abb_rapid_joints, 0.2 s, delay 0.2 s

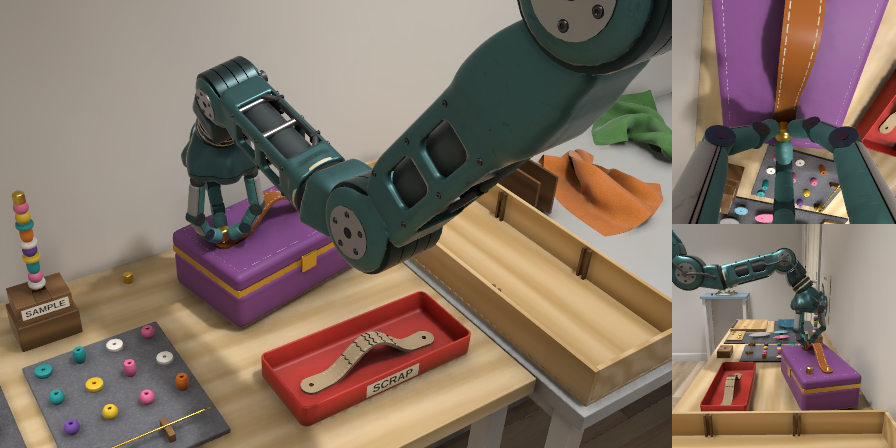R joints 12 29 75 -12 -66 -162, 589 -132 121, 0 0 -100, -87 49 0, 11, tips 0 -14 151, 11 7 151, -12 7 151. Torso joints 770. Base. Camera -95 508 754, 51 -66 -56, -78 -63 3
MoveAbsJ [12.3,28.8,75.1,-12.0,-65.9,-161.7], vmax, fine, tool0;
g_MoveTo 11.1;
Set_thumb [0.0,-14.3,151.2];
Set_index [11.4,6.6,150.8];
Set_middle [-12.2,7.0,150.6];
Set_torso [770.2];
Set_base [0.0,0.0,0.0];

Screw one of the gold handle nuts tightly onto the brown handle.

MoveAbsJ [12.3,28.9,74.1,-12.1,-64.9,-161.4], vmax, fine, tool0;
g_MoveTo 0.0;
Set_thumb [0.0,4.7,140.2];
Set_index [-10.6,-6.4,134.8];
Set_middle [9.9,-6.0,135.5];
Set_base [0.1,0.0,0.0];
